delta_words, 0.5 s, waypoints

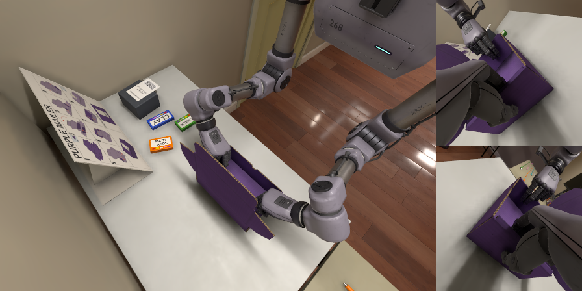R 23 699 368, -11 97 -20, 70 -7 -71, 12, tips 14 37 121, 22 65 124, 5 64 122, -12 43 55, -28 40 51. L 178 702 199, -23 97 -5, 66 12 -74, 3, tips 15 -36 124, 21 -55 125, 5 -55 125, -12 -43 56, -28 -41 51. Base. Camera 746, 4 85 52, 100 -4 0

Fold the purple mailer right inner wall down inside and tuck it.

R down 13 away 2 tipaway 1 close 1t500500500i500500500m500499501r501499505l501499504 L down 1 tipaway 0 close 3t505473488i499516493m500513493r500500501l500500500 B500500500
